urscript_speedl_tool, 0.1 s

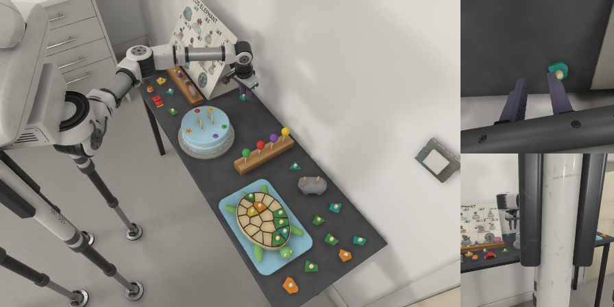R 67 980 971, 9 99 6, -66 2 75, 29. Base. Camera 1828, 0 83 56, 100 0 0

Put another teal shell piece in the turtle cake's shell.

speedl(in_tool([-0.046, 0.084, 0.052, 0.01, -0.06, 0.18]), a=5)
rq_move(188)
set_base([0.000, 0.000, 0.00])
